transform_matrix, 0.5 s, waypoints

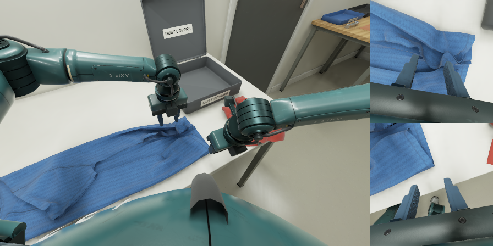R 391 -69 895, 28 15 -95, 45 -89 -1, 44. L 487 104 892, 10 7 -99, 46 -89 -1, 44. Base. Head 6 49. Camera 107 8 1319, 66 7 -75, 10 -99 0
right matrix: 0.844 0.454 0.284 0.391 0.427 -0.891 0.153 -0.069 0.323 -0.008 -0.947 0.895; gripper: 0.044
left matrix: 0.884 0.457 0.101 0.487 0.452 -0.889 0.067 0.104 0.120 -0.014 -0.993 0.892; gripper: 0.044
base: 0.000 0.000 0.000
head: 0.102 0.850

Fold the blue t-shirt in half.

right matrix: 0.723 0.579 0.376 0.407 0.508 -0.815 0.278 -0.024 0.468 -0.010 -0.884 0.860
left matrix: 0.799 0.578 0.169 0.543 0.564 -0.816 0.126 0.075 0.211 -0.005 -0.978 0.857
